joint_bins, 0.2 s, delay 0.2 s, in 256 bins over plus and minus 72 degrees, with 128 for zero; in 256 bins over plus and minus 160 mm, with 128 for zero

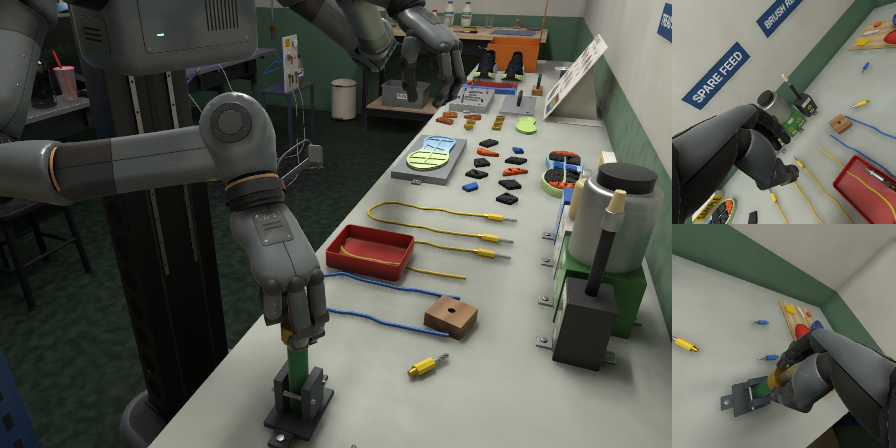R joints 14 37 -34 109 6 -82 67, 564 -224 136, 0 1 -100, 92 -40 -1, 26, tips 16 25 123, 25 69 125, 6 68 124, -13 42 57. L joints 16 52 -23 144 31 -97 55, 469 185 305, 0 0 -100, -100 0 0, 34, tips 17 -22 123, 26 -72 124, 6 -72 124, -13 -40 67. Torso joints 808. Base. Camera 881 -530 487, -57 68 -46, 76 65 0

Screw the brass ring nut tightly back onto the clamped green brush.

135 116 131 113 121 109 152 30 128 128 128 128 128 128 128 128 128 128 128 128 128 128 128 128 128 128 128 91 128 128 128 128 128 128 128 128 128 128 128 128 129 128 128 128
